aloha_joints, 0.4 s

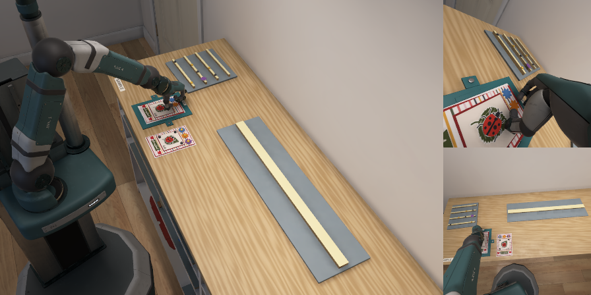R joints -97 23 112 8 0, -23 556 6, 0 2 -100, -12 99 2, 13, tips 17 27 107, 18 67 108, 7 43 70. Torso joints 470. Base. Camera 995 -112 1063, -51 45 -73, 66 75 0
[-1.692, 0.393, 1.950, 0.135, -0.004, 0.14, 0.017, 0.027, 0.107, 0.018, 0.067, 0.108, 0.007, 0.043, 0.070, 0.470, 0.000, 0.000, 0.000]

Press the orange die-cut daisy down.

[-1.693, 0.390, 1.948, 0.140, -0.004, 0.14, 0.017, 0.027, 0.107, 0.018, 0.066, 0.108, 0.007, 0.043, 0.074, 0.470, 0.000, 0.000, 0.000]
